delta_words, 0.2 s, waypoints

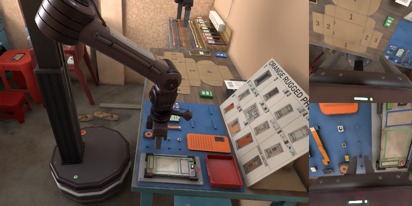R 47 580 537, 0 100 0, -4 0 -100, 20. L 149 292 1056, 0 100 0, 16 0 -99, 110. Base. Camera 607, 4 60 80, 100 -6 0

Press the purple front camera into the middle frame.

R left 1 down 5 ccw 1 L right 0 tipaway 0 B500500500
